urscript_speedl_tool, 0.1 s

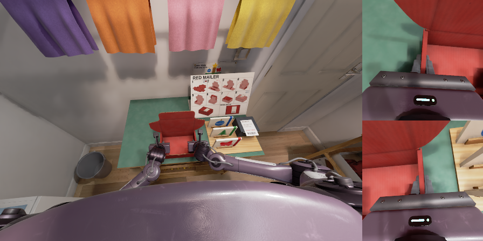R 88 713 317, -5 79 61, 100 1 8, 9. L -122 713 304, -5 78 62, 100 0 8, 9. Base. Head -5 56. Camera 1587, 0 83 56, 100 0 0

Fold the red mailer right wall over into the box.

speedl(in_tool([0.000, 0.000, 0.000, 0.00, 0.00, 0.00]), a=5) # right
rq_move(161) # right
speedl(in_tool([0.000, 0.000, 0.000, 0.00, 0.00, 0.00]), a=5) # left
rq_move(162) # left
set_base([0.000, 0.000, 0.00])
set_head([0.00, 0.00])
